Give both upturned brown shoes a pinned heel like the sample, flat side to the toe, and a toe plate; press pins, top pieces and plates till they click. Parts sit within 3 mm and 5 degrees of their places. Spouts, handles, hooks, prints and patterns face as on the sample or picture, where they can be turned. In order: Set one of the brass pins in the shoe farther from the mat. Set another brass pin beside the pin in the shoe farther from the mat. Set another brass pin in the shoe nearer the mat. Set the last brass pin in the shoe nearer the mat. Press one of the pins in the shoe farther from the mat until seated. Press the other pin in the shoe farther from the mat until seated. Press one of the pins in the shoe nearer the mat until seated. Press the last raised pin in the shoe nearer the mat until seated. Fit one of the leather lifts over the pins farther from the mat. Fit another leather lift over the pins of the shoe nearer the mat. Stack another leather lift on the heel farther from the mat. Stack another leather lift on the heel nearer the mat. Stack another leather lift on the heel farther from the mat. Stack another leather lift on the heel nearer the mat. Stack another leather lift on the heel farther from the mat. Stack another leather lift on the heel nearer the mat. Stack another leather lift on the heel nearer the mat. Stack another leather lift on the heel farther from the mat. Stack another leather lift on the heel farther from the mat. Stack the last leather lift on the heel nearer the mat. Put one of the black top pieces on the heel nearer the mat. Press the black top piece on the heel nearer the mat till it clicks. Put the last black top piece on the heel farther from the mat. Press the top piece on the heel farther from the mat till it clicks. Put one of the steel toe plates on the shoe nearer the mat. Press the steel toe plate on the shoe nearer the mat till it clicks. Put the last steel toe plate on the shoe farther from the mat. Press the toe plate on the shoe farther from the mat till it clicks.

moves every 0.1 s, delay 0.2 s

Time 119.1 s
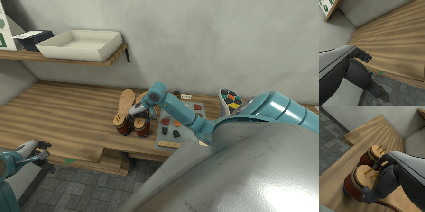C549 R478620326506600496402506518037t515513616i517586619m506544565e556606301 L397610278500600500567500426096t515512623i521394624m504394625e430606205 E458549

R500499500i499500500
R500497500t500498501m500500502
R500495500
R501490500e494500501
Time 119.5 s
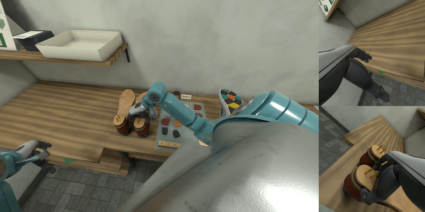C549 R478620326506600496402506518041t516508618i516586619m506543573e556606301 L397610278500600500567500426096t515512623i521394624m504394625e430606205 E458549

R500481500e486500502
R500473500e479500503
R500471500e477499504
R500476500e479498504
